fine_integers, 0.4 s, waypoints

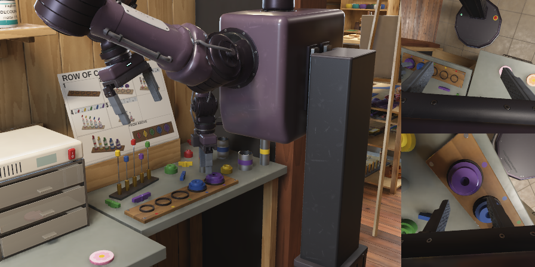R 427 -208 69, -1 -1 -100, -81 58 0, 60. L 297 200 370, -26 -27 -93, -8 96 -26, 110. Base. Camera -532 1008 654, 60 -75 -29, -78 -63 -1
42720,-20758,6918,14322,-27877,52,5950,29682,20042,37011,602,-28465,3969,11000,0,0,0

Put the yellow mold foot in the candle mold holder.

44980,-35532,5648,14321,-27919,-28,5950,29704,19861,37005,605,-28466,3941,11000,-1,0,1
